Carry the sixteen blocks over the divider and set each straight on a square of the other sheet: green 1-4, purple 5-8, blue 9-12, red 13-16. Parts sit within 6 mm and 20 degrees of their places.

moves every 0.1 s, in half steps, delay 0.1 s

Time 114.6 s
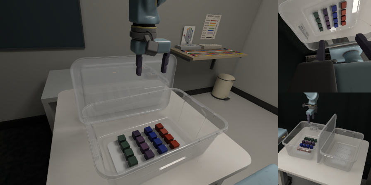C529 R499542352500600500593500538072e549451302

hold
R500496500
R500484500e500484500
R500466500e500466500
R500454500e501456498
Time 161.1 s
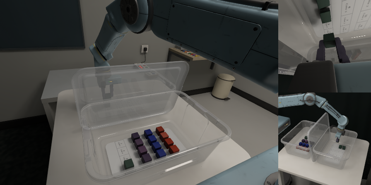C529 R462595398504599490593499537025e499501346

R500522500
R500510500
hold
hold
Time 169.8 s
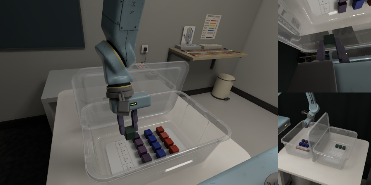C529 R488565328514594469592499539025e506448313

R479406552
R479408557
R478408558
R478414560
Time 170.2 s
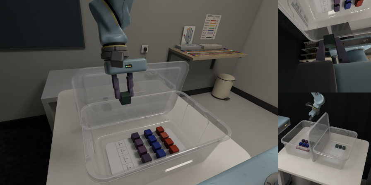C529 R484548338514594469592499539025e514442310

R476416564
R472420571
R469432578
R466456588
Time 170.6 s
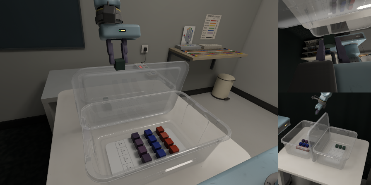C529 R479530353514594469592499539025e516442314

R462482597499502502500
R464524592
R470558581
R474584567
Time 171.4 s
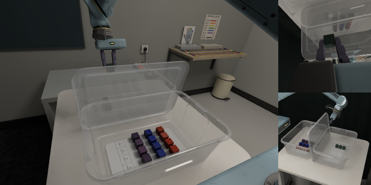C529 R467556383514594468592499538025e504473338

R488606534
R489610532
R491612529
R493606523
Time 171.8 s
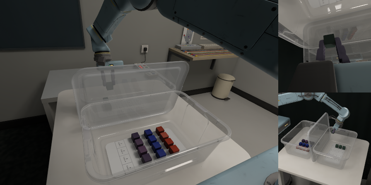C529 R465576389514594468593499538025e501493345

R496598518
R497582512
R497564505
R499538502
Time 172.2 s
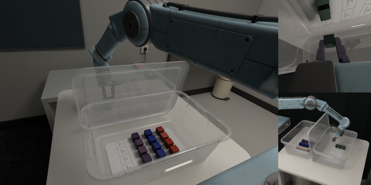C529 R465595391514594468593499538025e500509349

R500522500
hold
hold
hold
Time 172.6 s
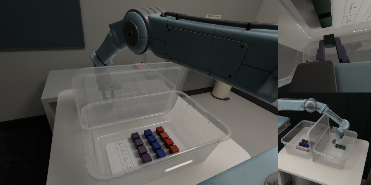C529 R465597391514594468593499538025e500512349

R500502500
hold
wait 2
R501512498
R501528498
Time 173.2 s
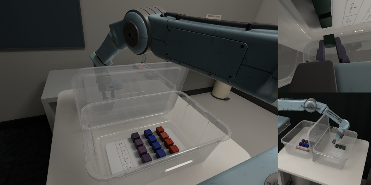C529 R465598391514594468593499538025e500512349

R501538498501500503500
R500538500
R500530500
R500518500
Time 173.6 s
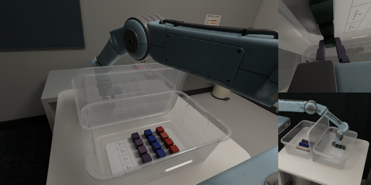C529 R465605391513594468593500538025e500518349

R500508500
R500504500500502500511
hold
hold
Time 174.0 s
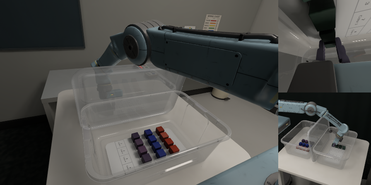C529 R464607391512594468593500537031e500519350

hold
hold
hold
R498488499
R498474499
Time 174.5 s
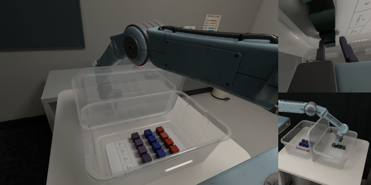C529 R465606391512594468593500537036e500518350

R498452499
R501432498
R504410495
R509394491502498501500e499400479
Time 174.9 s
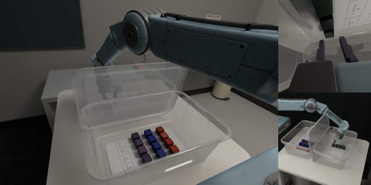C529 R465592391512594468593500537036e500505348

R512388488504498500500
R514390485506500501500
R518390482507500503500
R521392475509500504500
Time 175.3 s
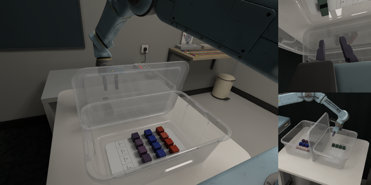C529 R468568387510596473593500537036e503481341

R525396467510500503500
R527398462512500503500
R529406454512500503500
R532408447513500504500
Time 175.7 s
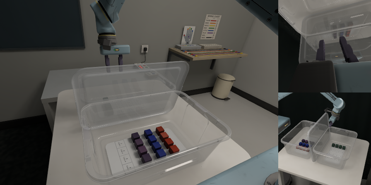C529 R473548381508598480593500537036e509457329

R537420438515500505500
R540434431517500506500
R545466422519500507500
R546504418519500507500
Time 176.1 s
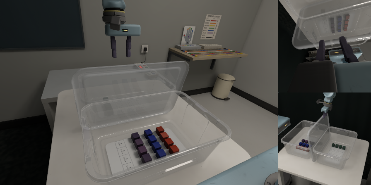C529 R481532367503600493593500537036e521438311

R544546428519500507500
R536580449517500506500
R526602470515500505500
R517606484513500504500
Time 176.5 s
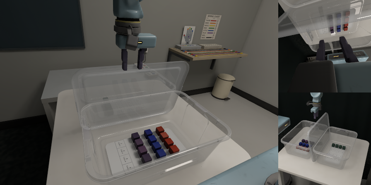C529 R490545353498600506593500537036e522435305

R514610489512500503500
R513612495509500504500
R512610499507500503500
R512610499505500503500
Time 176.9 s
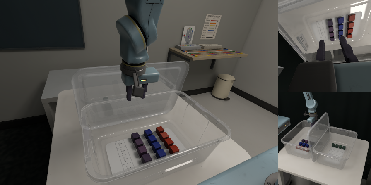C529 R493569351495599514593500537036e512446317

R508608497
R506598501502500501500
R504580502
R502556501
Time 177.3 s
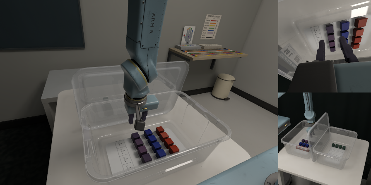C529 R494591351494599515593500537036e505462330

R501536498
R498520499
R500508500
hold
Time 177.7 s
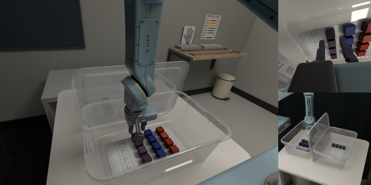C529 R494598351494599516593500537036e503467332

hold
hold
hold
R500512500
R501526498502498501500
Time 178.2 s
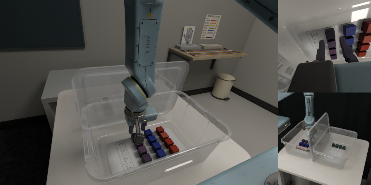C529 R494599351494599516593500537036e503468333

R501534498
R503534499
R502526501
R504518502
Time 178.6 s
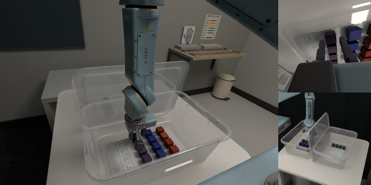C529 R495606351493598516593500538036e501474336

hold
hold
hold
R500500500500500500464
hold
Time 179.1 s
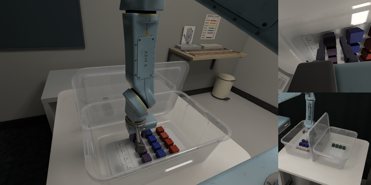C529 R495607351493598516593500538036e501475337

hold
hold
hold
hold
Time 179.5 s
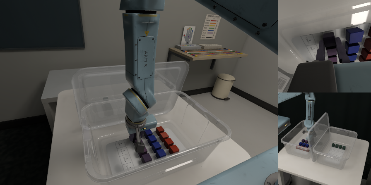C529 R495607351493598516593500538025e501475337

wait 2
R500490500
R500478500
R501464498
R501450498
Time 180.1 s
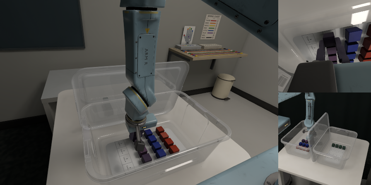C529 R495604351493598516593500538025e503471335

R500430500
R500410500
R502398501
R500392500
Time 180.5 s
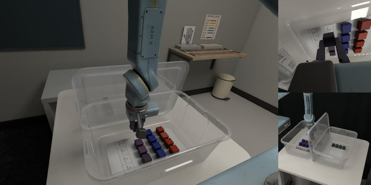C529 R495587351493598517593500538025e509455325

R502388501
R500390500
R499388502
R500390504
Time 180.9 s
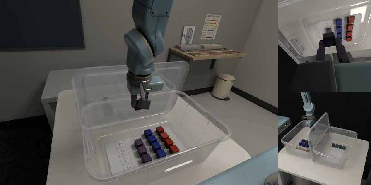C529 R496562350493598516593500538025e519437309

R497392510
R494390517
R486396533
R479412552
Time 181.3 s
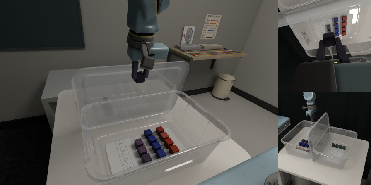C529 R494536354493598516593500538025e530428298

R470442576
R464478593
R459512602e446546565
R461538599
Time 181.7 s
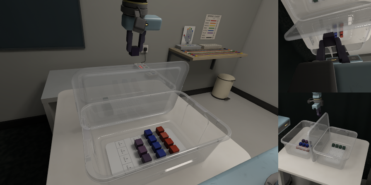C529 R488528370494599516593500538025e525433307

R465556590
R466568588
R468576584
R469578578
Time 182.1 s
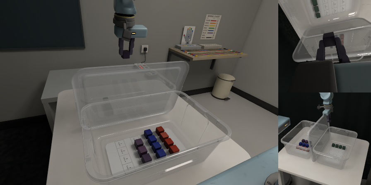C529 R481540390494599516593500538025e515448323

R471584573
R474590567
R478596560
R478598554
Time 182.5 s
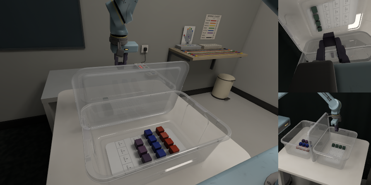C529 R475558405494599516593500538025e508467337

R480602550
R483604545500502500500
R486602538
R488598530
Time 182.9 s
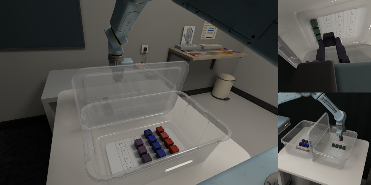C529 R471580416494599516593499537025e505489347

R494580517
R498560508
R499536502
R500522500
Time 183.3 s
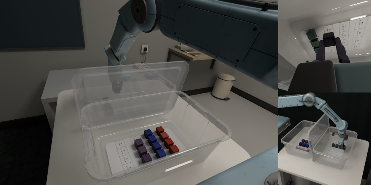C529 R470595419494599516593500537025e504501351

R500510500
hold
hold
hold
hold
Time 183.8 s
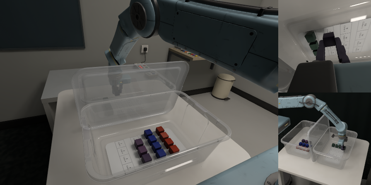C529 R470597419494599516593500537025e504502351

R500514500
R500528500499498502500
R500538500
R500536500
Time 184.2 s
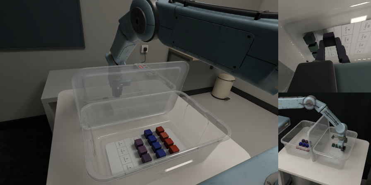C529 R470602419493599516592500538025e504505352

R501528498
R500514500
R500508500
R500506500500500500511
